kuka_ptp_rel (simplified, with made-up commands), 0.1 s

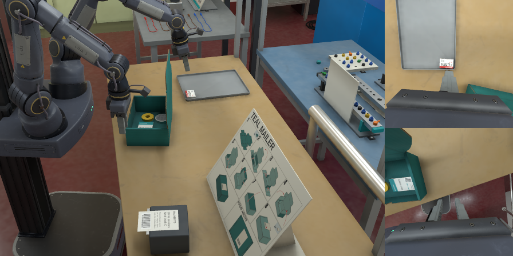R joints -48 19 -56 115 -6 52 -3, 381 -248 162, 0 0 -100, 0 -100 0, 30. L joints -35 44 -52 86 16 50 -3, 566 230 152, 20 4 -98, 19 -98 0, 0. Torso joints 546. Base. Camera 684 -1432 977, -5 82 -56, 100 6 0

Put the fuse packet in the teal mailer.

L: PTP_REL {A1 1.76, A2 1.67, A3 1.18, A4 0.38, A5 1.02, A6 -2.75, A7 -0.47}
